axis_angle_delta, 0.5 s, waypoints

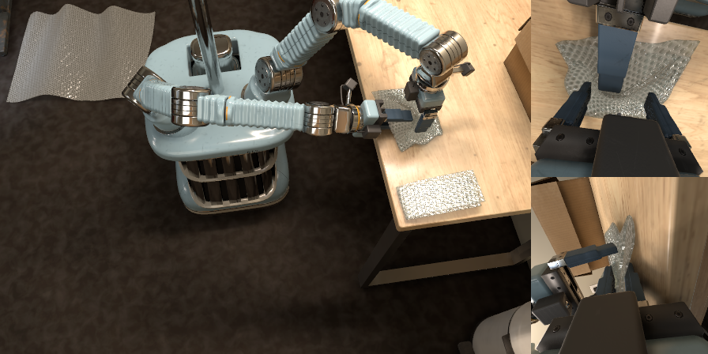R 387 467 883, 0 96 -27, 0 -27 -96, 19. L 372 502 886, 0 0 -100, -100 1 0, 86. Camera 950 89 1930, -40 2 -91, 14 99 -4

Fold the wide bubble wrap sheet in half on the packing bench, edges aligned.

right position: 0.0 -0.3 0.1; rotation: -0.92 0.37 0.16 0.2; gripper: 2.0
left position: 0.0 0.0 -0.3; rotation: -0.87 0.50 -0.06 0.5; gripper: 8.9
